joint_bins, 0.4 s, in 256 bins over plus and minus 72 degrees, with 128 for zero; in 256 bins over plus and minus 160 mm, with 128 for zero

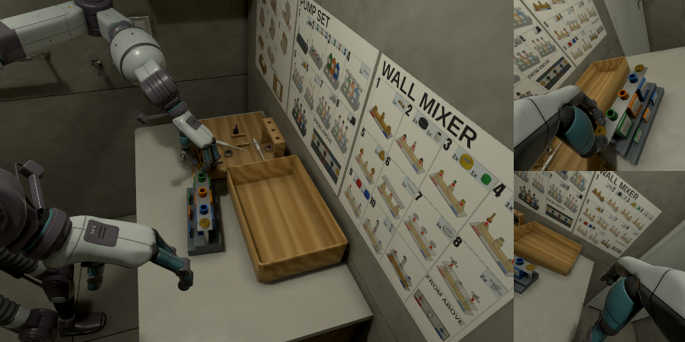R joints 62 61 -17 125 61 -99 38, 613 -353 1210, 1 0 -100, 100 0 1, 119, tips 21 -14 152, 30 130 154, 6 130 154. L joints 112 52 -104 114 62 -51 45, 690 126 1027, -1 1 -100, -88 48 1, 18, tips 22 -39 153, 34 -77 154, 9 -76 154. Torso joints 513. Camera 765 -637 1711, 10 72 -69, 99 -11 2

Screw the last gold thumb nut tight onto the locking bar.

128 128 128 128 128 128 128 255 128 128 128 128 128 128 128 128 128 123 121 133 134 105 92 189 43 128 135 129 129 123 129 128 123 130 128
